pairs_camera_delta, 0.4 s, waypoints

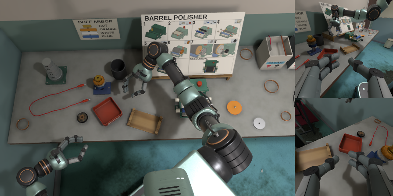R -79 -29 1235, -53 74 42, -79 -60 6, 21, tips 0 -20 145, 12 19 146, -12 19 147. L -270 190 1111, 74 -45 50, 63 72 -29, 20, tips 0 19 145, 12 -18 146, -12 -18 147. Base. Camera 1256, -1 -37 -93

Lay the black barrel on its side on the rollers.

R: position x=-20 y=-50 z=+9 rotation rx=+17.0 ry=+4.3 rz=-10.0 grip=+64 thumb thumb_x=+0 thumb_y=-34 thumb_z=+0 index index_x=+0 index_y=+35 index_z=+0 middle middle_x=+0 middle_y=+35 middle_z=-1 | L: position x=+0 y=+0 z=+0 rotation rx=-0.2 ry=-0.6 rz=-0.3 grip=+1 thumb thumb_x=+0 thumb_y=+1 thumb_z=+0 index index_x=+0 index_y=+0 index_z=+0 middle middle_x=+0 middle_y=-1 middle_z=-1 | base forward=+0 left=+0 turn_left=+0.1
